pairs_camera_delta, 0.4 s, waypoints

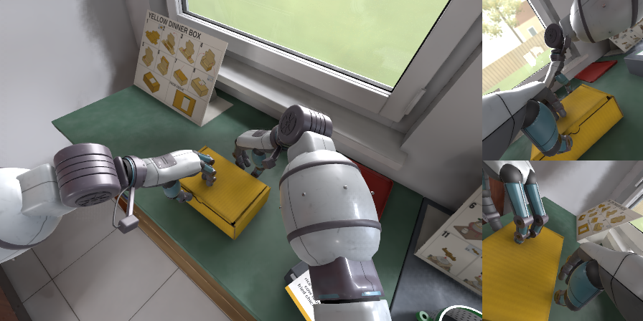R 24 25 674, -5 66 75, -67 -58 46, 24, tips 22 36 154, 30 81 154, 6 80 154. L -110 67 574, 18 47 86, -74 64 -20, 43, tips 21 -25 153, 30 -88 154, 6 -91 154. Base. Camera 1347, 6 -65 -76

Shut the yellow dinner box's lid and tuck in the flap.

R: position x=+0 y=+0 z=+0 thumb thumb_x=+0 thumb_y=+0 thumb_z=+0 index index_x=+0 index_y=+0 index_z=+0 middle middle_x=+0 middle_y=+0 middle_z=+0 | L: position x=-1 y=+7 z=+10 rotation rx=+0.1 ry=-0.1 rz=+0.0 grip=-1 thumb thumb_x=+1 thumb_y=-1 thumb_z=+0 index index_x=+0 index_y=+1 index_z=-1 middle middle_x=+0 middle_y=-1 middle_z=+0 | base forward=+0 left=+0 turn_left=+0.0
